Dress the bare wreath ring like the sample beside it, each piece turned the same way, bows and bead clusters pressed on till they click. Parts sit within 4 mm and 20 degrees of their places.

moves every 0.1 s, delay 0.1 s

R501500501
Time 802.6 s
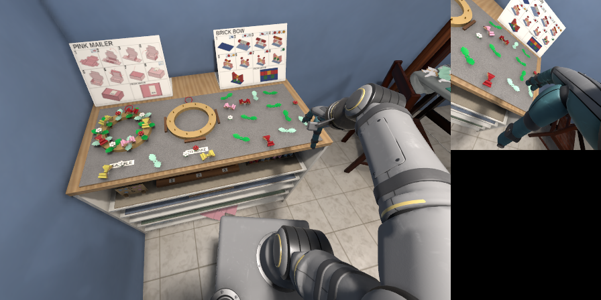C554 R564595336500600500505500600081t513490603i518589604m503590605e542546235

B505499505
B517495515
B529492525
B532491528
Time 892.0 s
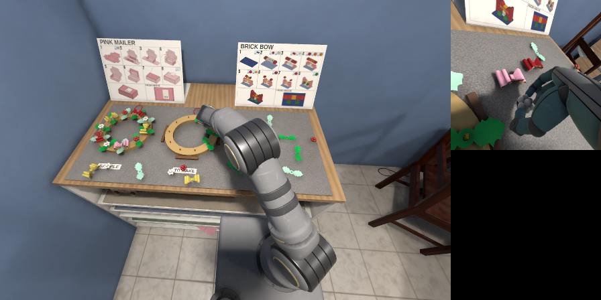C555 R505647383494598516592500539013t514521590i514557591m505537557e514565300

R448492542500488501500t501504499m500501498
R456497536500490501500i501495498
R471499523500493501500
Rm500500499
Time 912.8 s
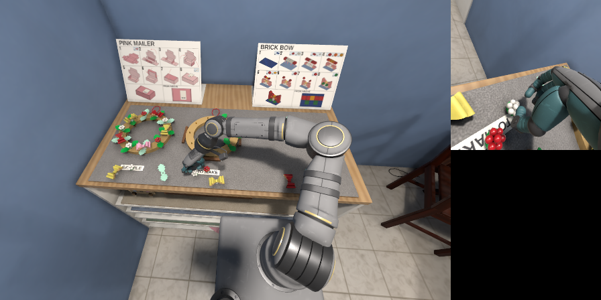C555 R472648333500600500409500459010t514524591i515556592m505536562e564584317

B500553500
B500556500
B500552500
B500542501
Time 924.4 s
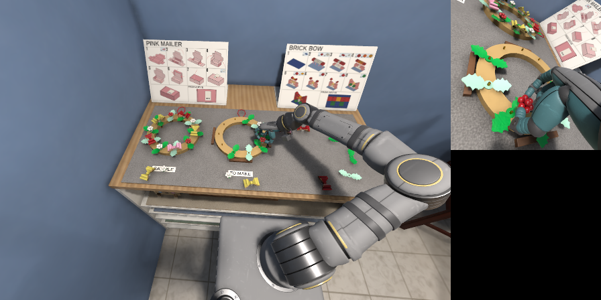C555 R540644365489598487424500565012t514522590i515556592m505537555e594575287

R499517499500502500500
R500513500
R501510500
R501508500
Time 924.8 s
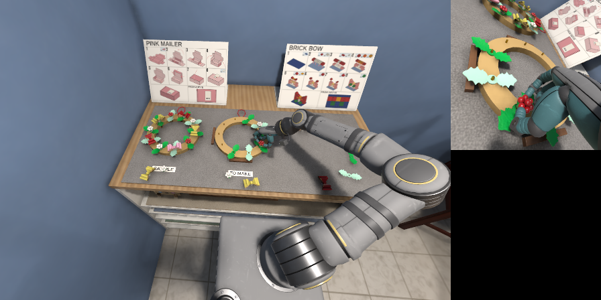C555 R540649365488598487425500566012t514522590i515556592m505537555e594577288

R500506500
hold
hold
hold
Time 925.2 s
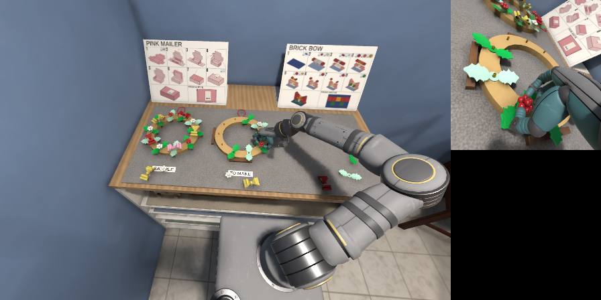C555 R540651365488598487425500566012t514522590i515556592m505537555e594577288

R500502500t500503499i500494498m500500499
R500504501t501507498i502491496
R500506500t501511496i502488494
R501507501m500500499
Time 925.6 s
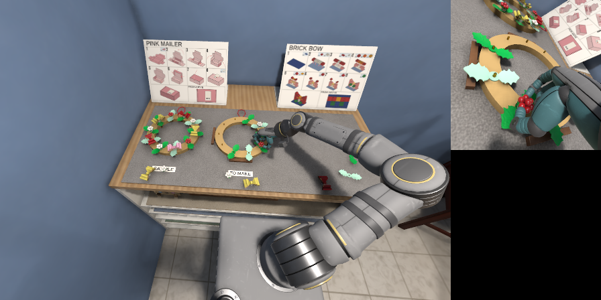C554 R540651365488598487425500566011t515522590i515555591m505537554e594578288

Rt501511496i502488495
R501506501m500501499
Rt500511497
hold
R500505500
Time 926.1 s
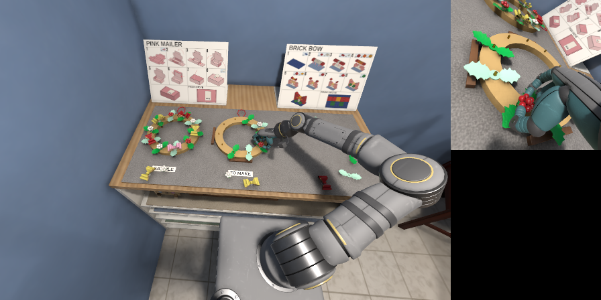C554 R540652366488598487425500567011t516523589i516555590m505538553e594578289

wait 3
R500501501
R500497501t500508498i501491497
R500496501t500503499i500497499
Rt500499500i500500499
Ri500501499
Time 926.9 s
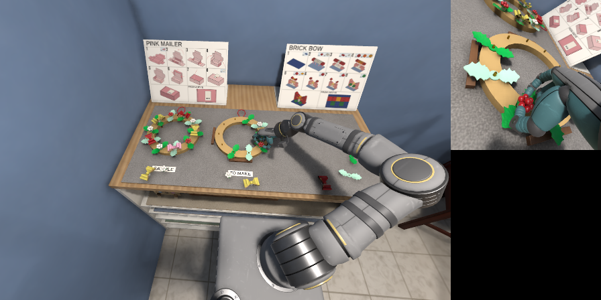C555 R540652365488598487425500567011t516523590i516555591m505538553e594578289

Rt500497500i500501499
R500499500t500497500i500501500
Rt499496499i500503500
hold
Ri499503500m500499502
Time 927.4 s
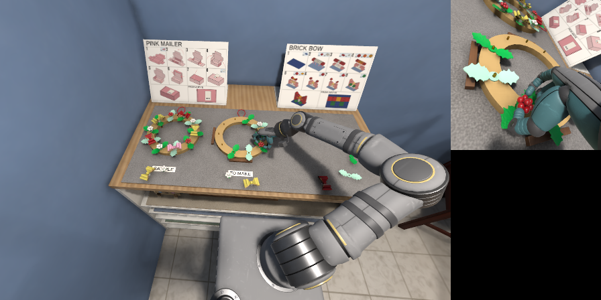C555 R540651365488598487425500566017t515519590i516558591m505538553e594577288

Rt499500500m500499505
Rt499500501m500498506
Ri499501501m500499506
R500497500m500500505e502503499
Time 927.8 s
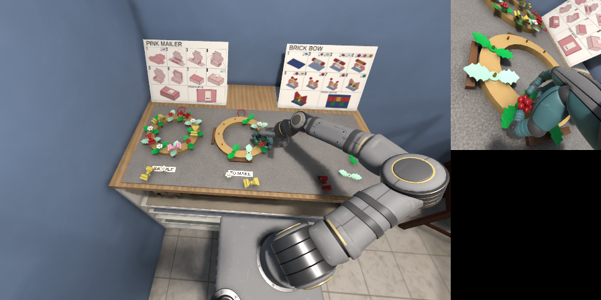C555 R540651365488598487425500566019t514517590i515561591m505537557e594577288

R501488500
R505478498500502500500t500503500i500497500
R523478492501509499500t500505500i500495500
R543483484501517498500i500495500
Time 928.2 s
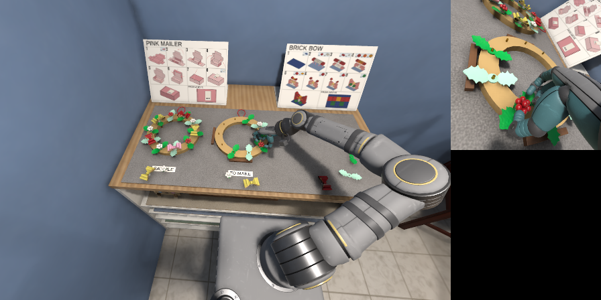C555 R540649365488598487425500566019t514517590i514562592m505536562e594577287

R560491477502524497500i500496500
R570496473502527497500
R573499472502529497500t500501500
R575500472502529496500i500497499
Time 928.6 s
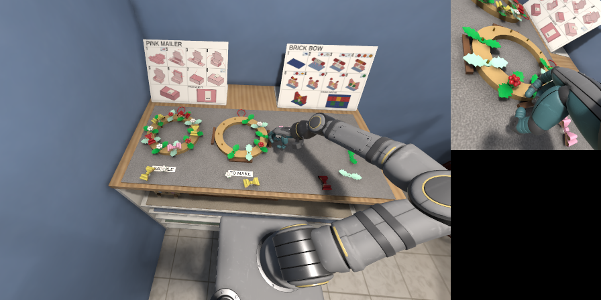C555 R556644360488599492442500581011t514522590i514556592m505537562e595570273

R575500472501530496500t500499500i500499500
R575500471501530495500t500501499i500498499
R574500471501530495500t501501500i500501500
R575500472501530495500
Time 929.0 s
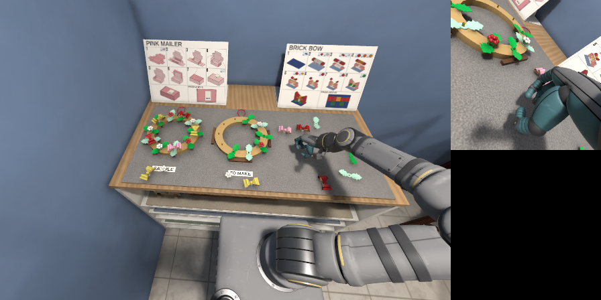C554 R580644351490599497471500596010t514522590i515554591m505537562e593564258

R574500472500530495500
R575500472500530495500
R574500472499530495500
R572502474499529496500
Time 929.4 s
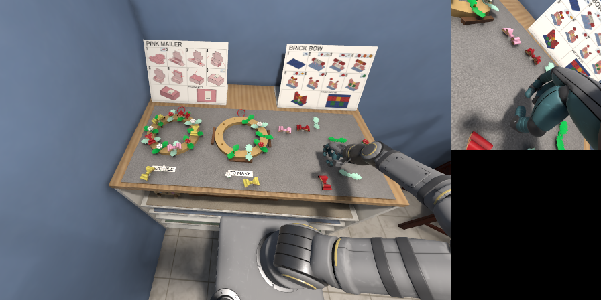C554 R603644342495600500503500600010t515524590i515555591m505537562e588560250

R561508478499524496500
R547513483499519497500
R529513489499512497500
hold
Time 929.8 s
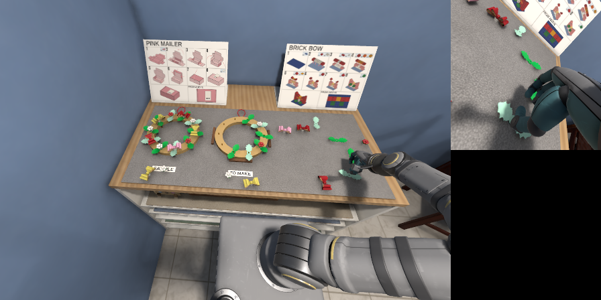C554 R624646335499600501531500595010t515524590i515555591m505537562e586558251

hold
hold
R500500501
hold
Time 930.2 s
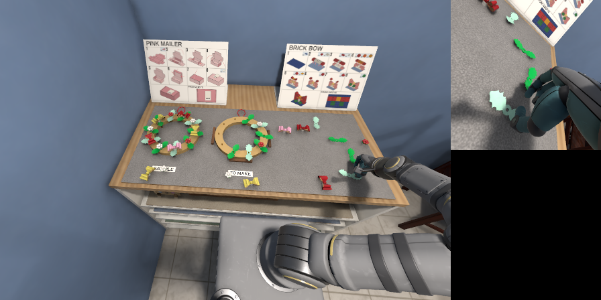C554 R628648333500600500536500593010t515524590i515555591m505537562e586558253

R500506501
R499518501500499500500
R499526500
R499528500
R500523500
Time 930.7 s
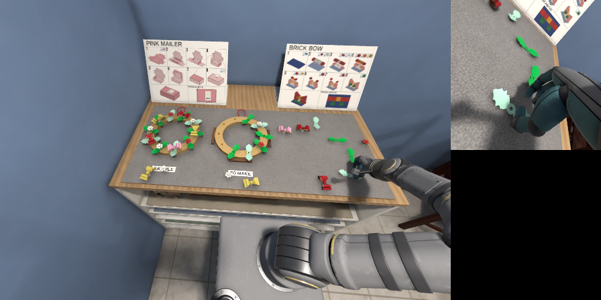C554 R628652333500600500536500593010t515524590i515555591m505537562e588559254

R500517500
R500511501
hold
hold
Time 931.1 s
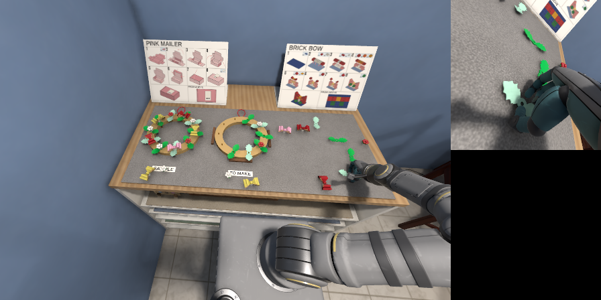C554 R628658333500600500535500594010t515524590i515555591m505537562e590562256

hold
Rt500505500i500496501
hold
hold
Ri501495500
